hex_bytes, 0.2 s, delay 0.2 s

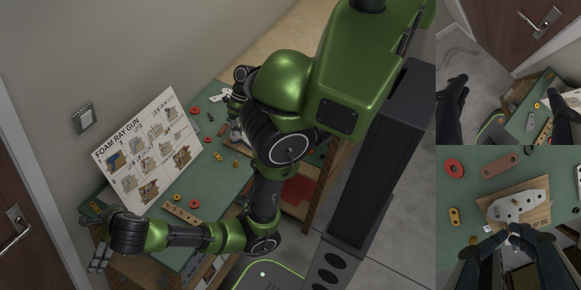R 131 1182 1198, 21 98 3, 70 -17 69, 0, tips 0 -9 145, 12 9 147, -12 7 146. L -283 994 573, -49 87 8, -7 -13 99, 126, tips 0 75 145, 12 -74 147, -12 -74 147. Base. Camera 1281, 2 73 68, 100 -3 0

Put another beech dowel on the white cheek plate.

8098067FB800800800FFF800800800800800800800800800800800800800800800000800800800800800800800800800800800800
